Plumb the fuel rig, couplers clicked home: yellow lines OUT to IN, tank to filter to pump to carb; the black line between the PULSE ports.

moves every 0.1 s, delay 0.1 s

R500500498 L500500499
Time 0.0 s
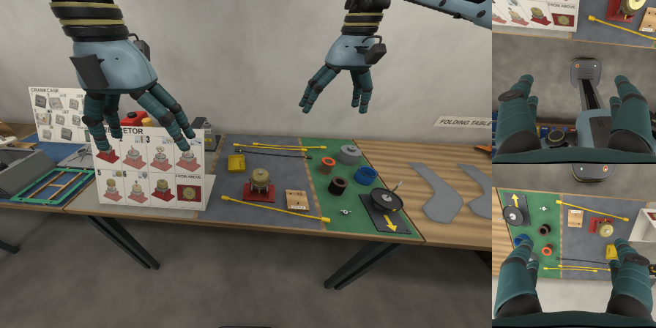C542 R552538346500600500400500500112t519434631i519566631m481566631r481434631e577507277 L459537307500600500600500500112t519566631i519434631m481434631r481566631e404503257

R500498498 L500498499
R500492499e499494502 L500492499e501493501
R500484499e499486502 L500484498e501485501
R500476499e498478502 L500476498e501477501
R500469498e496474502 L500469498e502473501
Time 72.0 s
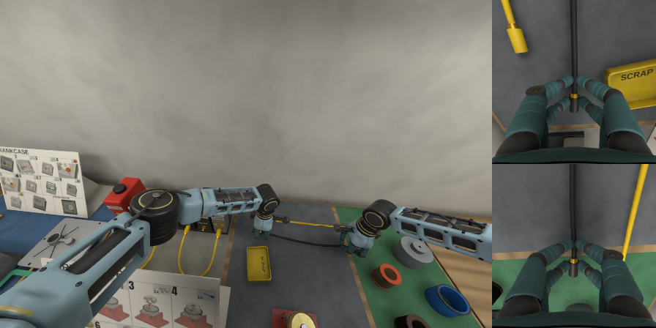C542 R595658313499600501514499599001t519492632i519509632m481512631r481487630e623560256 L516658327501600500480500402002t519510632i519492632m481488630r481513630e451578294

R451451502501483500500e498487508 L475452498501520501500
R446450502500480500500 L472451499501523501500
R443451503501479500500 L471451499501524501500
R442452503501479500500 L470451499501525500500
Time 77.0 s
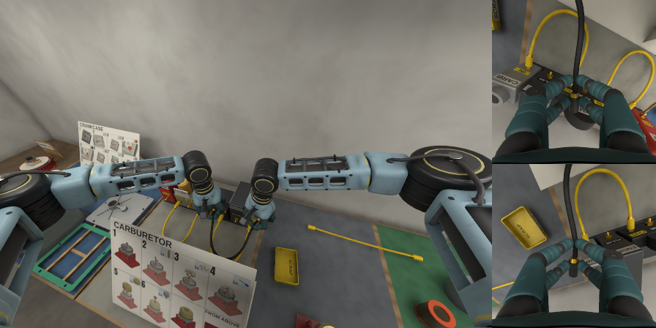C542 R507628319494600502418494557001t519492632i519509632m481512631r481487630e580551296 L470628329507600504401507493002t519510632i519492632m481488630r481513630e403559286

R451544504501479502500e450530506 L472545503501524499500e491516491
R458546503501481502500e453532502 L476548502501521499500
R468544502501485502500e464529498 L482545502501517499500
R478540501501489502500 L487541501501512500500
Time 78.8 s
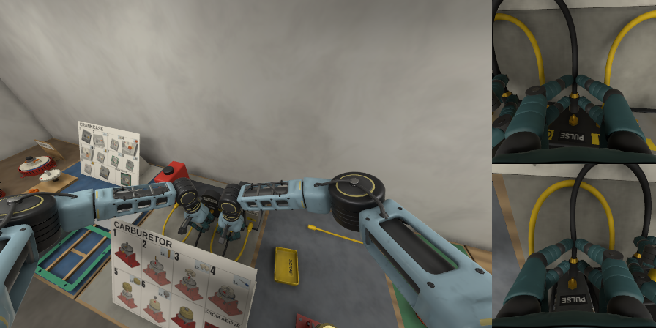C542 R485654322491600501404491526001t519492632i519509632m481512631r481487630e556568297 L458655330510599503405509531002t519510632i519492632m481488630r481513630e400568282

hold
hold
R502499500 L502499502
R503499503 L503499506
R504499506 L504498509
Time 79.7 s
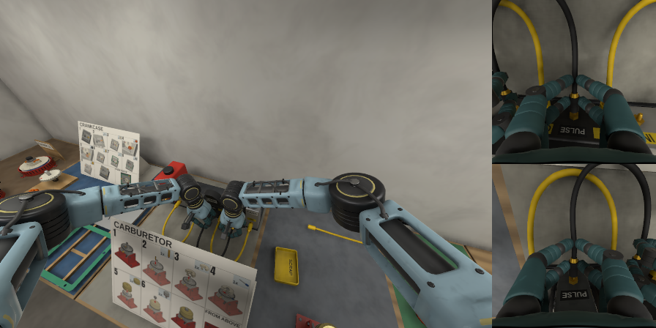C542 R487654325491600500404491526001t519492632i519509632m481512631r481487630e556569297 L459655335510599502405509531002t519510632i519492632m481488630r481513630e403569284

R507502516 L506500516
R507502516 L507500515
R508503519 L507500518
R508503519 L507501518
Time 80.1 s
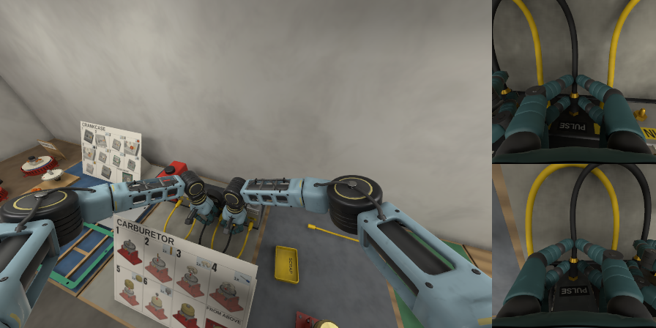C542 R488654331491600500404491526001t519492632i519509632m481511631r481487630e557570300 L461655340510600502405509531002t519510632i519492632m481488630r481513630e407571290

hold
hold
hold
hold
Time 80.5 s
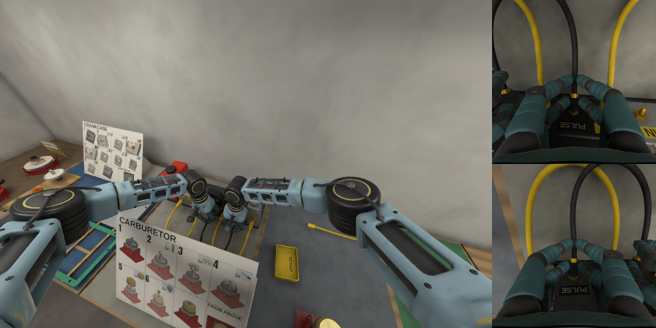C542 R489654333491600500404491526001t519492632i519509632m481511631r481487630e557571301 L462655342509600502405509531002t519510632i519492632m481488630r481513630e410571293

R505502512 L504501511
R504502507 L503500506
R502501502 L501499501
R501500497 L500498497
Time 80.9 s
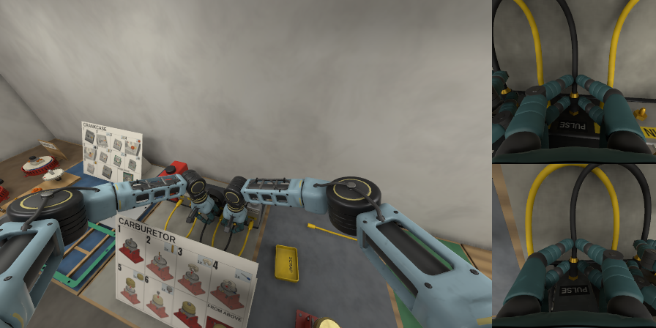C542 R489654332491600500404491526001t519492632i519509632m481511631r481487630e557571301 L461655342509600502405509531002t519510632i519492632m481488630r481513630e409571292

R501500497e500493502 L500498497
Re499495501
hold
hold
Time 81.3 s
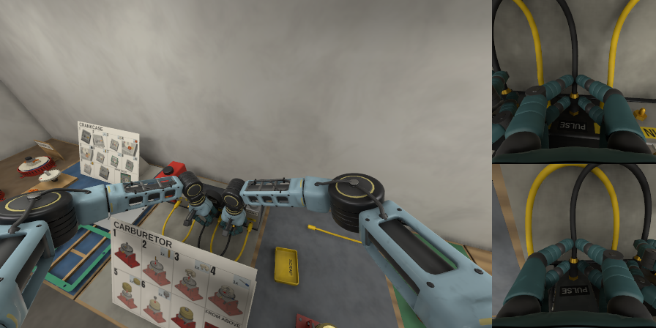C542 R487654327491600500404491526001t519492632i519509632m481512631r481487630e557569297 L460655337510600502405509531002t519510632i519492632m481488630r481513630e405570286

hold
hold
hold
Rt500541465i500449442m500451449r500549451 L501499498t500460466i500550441m500548450r500451450
Rt500531477i500457461m500458466r500541467 Lt500469478i500543461m500541467r500459467
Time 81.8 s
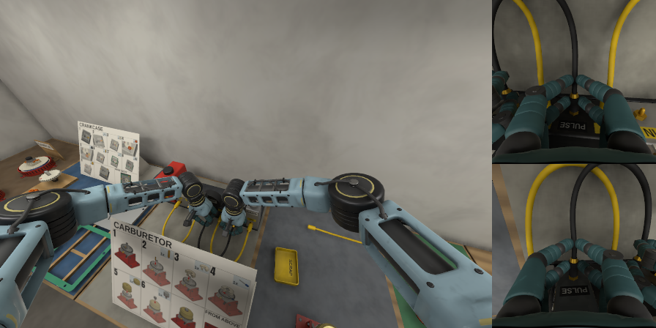C542 R487654327491600501404491526001t519492632i519509632m481512631r481487630e556569297 L460655336510599502405509531002t519510632i519492632m481488630r481513630e405570285

Rt500507493i500484489m500484491r500516491 Lt500492493i500515488m500516491r500483491
Rt500488499i500510499m500508500r500493501 Lt500510499i500489498m500492500r500506500
Rt500485499i500515499m500511500r500490501 Lt500513500i500485500m500489501r500510501
Rt500484500i500517500m500512500r500489501 Lt500514502i500483501m500488501r500510501
Rt500492501i500510501m500508501 Lt500507501i500490501m500492501
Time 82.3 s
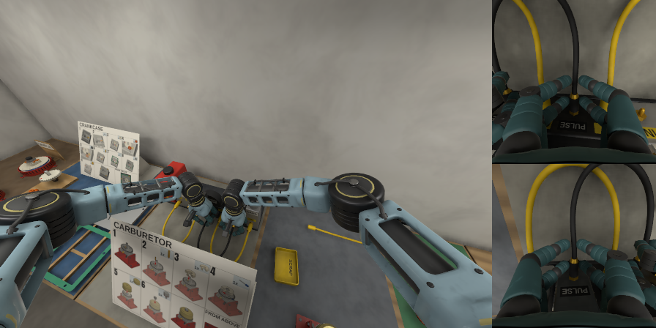C542 R487654327491600501404491526015t519484630i519514630m481517630r481483630e556569297 L460655336510599502405509531015t519517630i519486630m481483630r481517630e404570285

Rt500499500i500503500m500503500r500497500 Lt500501500i500497500m500497500r500503500
Ri500499500m500499500r500501500 Lm500501500r500499500
Rt500502500 Lm500501500r500499500
Ri500499500r500501500
R501498498 L501498498
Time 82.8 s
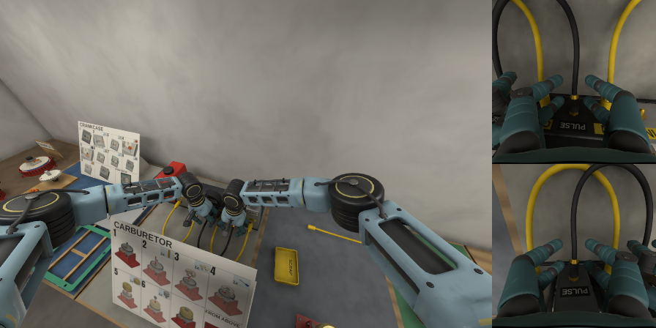C542 R487654327491600501404491526031t519477631i519524631m481523631r481477631e556569297 L460655336510599503405509531030t519523631i519477631m481477631r481523631e404570285

R501496498 L501496498
R501490497 L500490497500499500500
R501483495500501500500t500496500i500503500m500503500r500497500 L500483495500498500500t500503500i500497500m500497500r500503500
R505474493500503500500 L502474492500495500500
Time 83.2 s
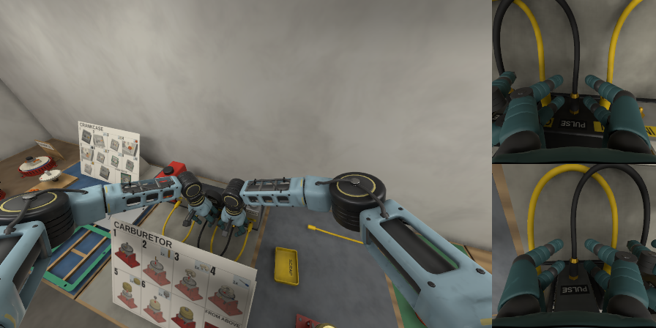C542 R487653327491600501404491526029t519477631i519523631m481523631r481477631e557568297 L460653336510599503405509530030t519523631i519477631m481477631r481523631e404569285

R511468491500506500500t500497500r500497500 L504467489500491501500
R520464490500510499500 L508463487499486501500e494484499
R529464489500514499500 L511463485499481501500e496484500
R534464489499516499500 L513464484499477501500e499484502
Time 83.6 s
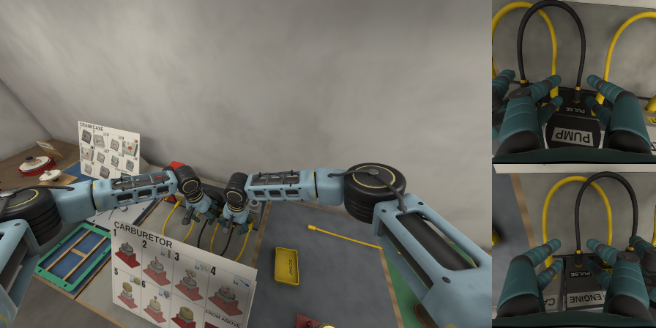C542 R491643324492600502406491533036t519474631i519526631m481525631r481474631e562563298 L461643333509600504402508520036t519526631i519474631m481474631r481526631e401565283

R538465489499517499500 L514465484499475501500
R539465489499518499500e537475493 L515465484499474502500e500492501
R539465490499518499500 L515465485499474501500e502487503
R539465490499518498500 L515465485499474501500
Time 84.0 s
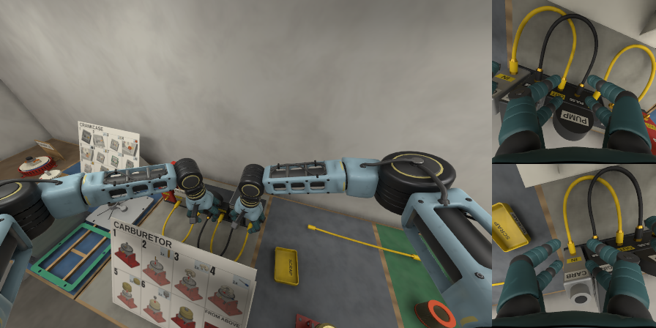C542 R502632321492600503414492550036t519474631i519526631m481526631r481474631e574555297 L465632328507600505401507493036t519526631i519474631m481474631r481526631e399561283

R539466490498518498500 L515466485498474501500
R540466490498518498500 L515466485498474501500
R539466491499518499500 L515466486498475501500
R537468491499517499500 L514468487499476501500
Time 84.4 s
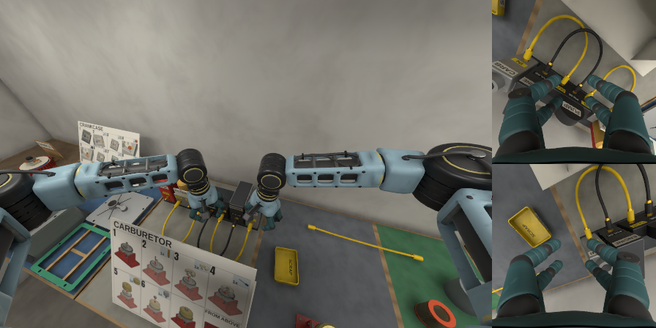C542 R514621319495600503425494566036t519474631i519526631m481526631r481474631e586548293 L470621324504600505407506465036t519526631i519474631m481474631r481526631e401556285

R533472492499515499500e526485483 L512472489499479501500
R525478493499512499500 L509478491499483500500
R518485495499509499500 L506485494499488500500
R510491497 L503491496
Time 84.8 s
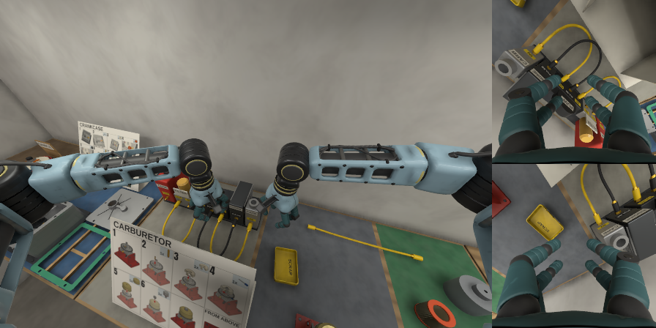C542 R524612317495600503437495577036t519474631i519526631m481526631r481474631e596543288 L473612321502600505417505444036t519526631i519474631m481474631r481526631e402553286

hold
hold
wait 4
R499500499 L499500499
hold
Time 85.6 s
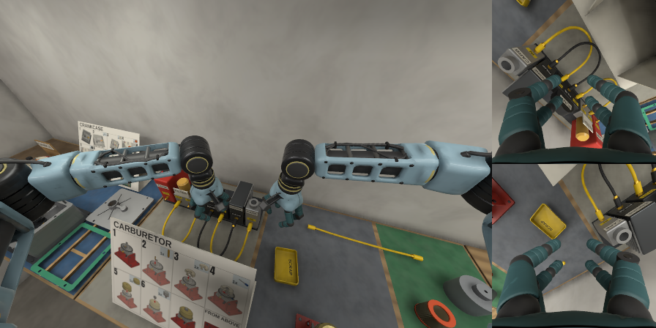C542 R526611316496600503439495579036t519474631i519526631m481526631r481474631e598542286 L474611321502600504419504441036t519526631i519474631m481474631r481526631e403552287

hold
hold
hold
B500497496
B501486485
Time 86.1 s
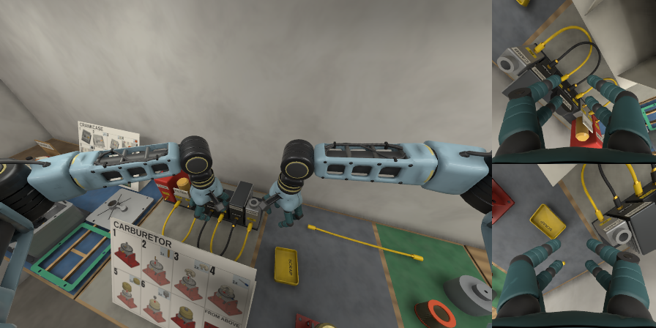C542 R526611316496600503439495579036t519474631i519526631m481526631r481474631e598542286 L474611321502600504419504441036t519526631i519474631m481474631r481526631e403552286

B502472470
R507500499 B503459456
B503450446
B503445441
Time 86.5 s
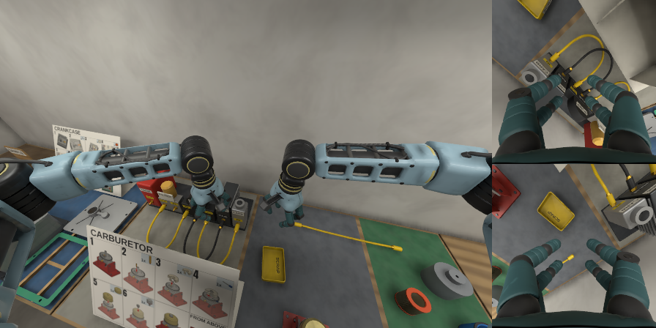C542 R528611317497600503439496579036t519474631i519526631m481526631r481474631e602542286 L475611321503600504419505441036t519526631i519474631m481474631r481526631e407552287

B502446441
L496499496 B502450446
B502459455
B502471467
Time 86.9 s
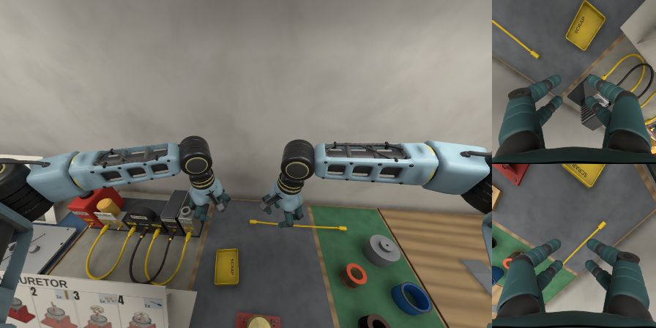C543 R525611316496600503439495579036t519474631i519526631m481526631r481474631e596542285 L473611320502600504419504441036t519526631i519474631m481474631r481526631e401552285

B501485483
hold
hold
hold
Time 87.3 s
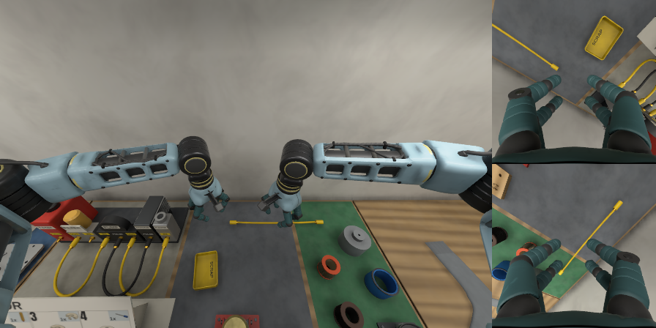C542 R524611316496600503439495579036t519474631i519526631m481526631r481474631e595542287 L472611320502600504419504441036t519526631i519474631m481474631r481526631e400552286

hold
hold
hold
hold
